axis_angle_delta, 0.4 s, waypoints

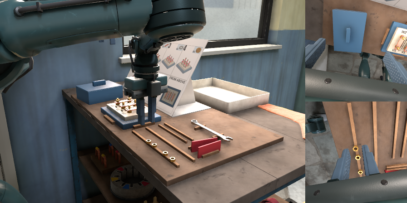R 420 -135 87, 0 0 -100, 100 8 0, 23. L 498 320 266, 0 0 -100, 0 -100 0, 110. Base. Camera 79 -711 355, 50 81 -31, 85 -53 0

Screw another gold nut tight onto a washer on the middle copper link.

right position: -0.5 -1.6 -2.5; rotation: 0.01 -0.01 1.00 13.0
left position: 0.0 0.0 0.0
base: 0.0 0.0 0.0
